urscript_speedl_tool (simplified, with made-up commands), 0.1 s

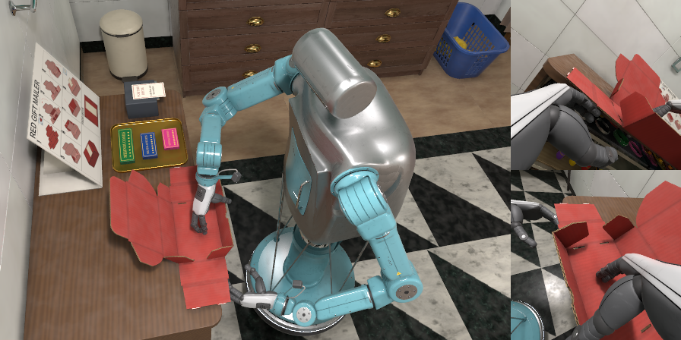R -21 1194 754, 39 91 11, -59 34 -73, 96, tips 17 -13 123, 21 106 124, 4 108 125. L 53 1249 591, -52 9 85, 85 0 53, 56, tips 15 -11 124, 21 -82 126, 4 -82 125. Base. Camera 1234, 7 78 62, 100 -8 0

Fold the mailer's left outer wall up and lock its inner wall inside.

right: speedl(in_tool([-0.034, -0.003, -0.001, 0.17, -0.20, -0.50]), a=5)
right: rq_move(0)
right: set_thumb([0.000, 0.000, 0.000])
right: set_index([0.000, 0.000, 0.000])
right: set_middle([-0.009, -0.004, 0.002])
left: speedl(in_tool([0.097, -0.007, -0.002, -0.18, -0.03, 0.09]), a=5)
left: rq_move(106)
left: set_thumb([0.000, 0.000, 0.000])
left: set_index([0.000, 0.000, 0.000])
left: set_middle([0.000, 0.000, 0.000])
set_base([0.000, 0.000, 0.00])
